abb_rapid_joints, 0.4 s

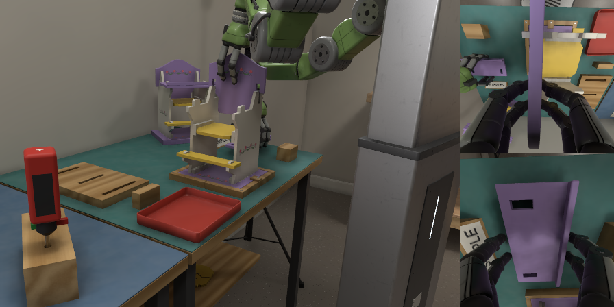R joints 5 8 31 44 155 105 -55, 526 -199 815, -5 15 -99, -96 -28 0, 96, tips 19 -59 147, 18 54 148, -18 54 148, -18 -54 148. L joints -34 -33 78 78 107 153 71, 402 24 1060, 18 4 -98, -27 96 -1, 2, tips 18 8 146, 18 -10 146, -18 -10 146, -18 8 146. Torso joints 823. Base. Camera -410 803 1179, 69 -67 -29, -69 -73 5
T_ROB_R: MoveAbsJ [4.8,8.4,30.8,44.4,155.2,105.2,-54.8], vmax, fine, tool0;
T_ROB_R: g_MoveTo 96.1;
T_ROB_R: Set_thumb [18.5,-58.5,147.5];
T_ROB_R: Set_index [18.4,53.6,147.9];
T_ROB_R: Set_middle [-18.4,53.6,148.0];
T_ROB_R: Set_ring [-18.4,-54.0,148.1];
T_ROB_L: MoveAbsJ [-33.9,-33.0,77.8,77.8,106.5,153.3,70.8], vmax, fine, tool0;
T_ROB_L: g_MoveTo 2.0;
T_ROB_L: Set_thumb [18.5,7.6,145.5];
T_ROB_L: Set_index [18.4,-10.4,146.1];
T_ROB_L: Set_middle [-18.4,-10.5,145.8];
T_ROB_L: Set_ring [-18.4,7.6,145.8];
Set_torso [822.6];
Set_base [0.0,0.0,0.0];

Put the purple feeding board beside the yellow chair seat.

T_ROB_R: MoveAbsJ [4.8,8.5,30.9,43.6,155.6,104.3,-54.4], vmax, fine, tool0;
T_ROB_R: g_MoveTo 98.0;
T_ROB_R: Set_thumb [18.5,-58.6,146.6];
T_ROB_R: Set_index [18.4,58.4,146.7];
T_ROB_R: Set_middle [-18.4,58.5,146.8];
T_ROB_R: Set_ring [-18.4,-58.8,146.9];
T_ROB_L: MoveAbsJ [-33.9,-31.0,70.1,81.1,111.8,147.2,76.3], vmax, fine, tool0;
T_ROB_L: g_MoveTo 0.0;
T_ROB_L: Set_thumb [18.5,-19.0,128.2];
T_ROB_L: Set_index [18.4,30.7,116.4];
T_ROB_L: Set_middle [-18.4,30.2,116.9];
T_ROB_L: Set_ring [-18.4,-30.9,118.3];
Set_torso [824.2];
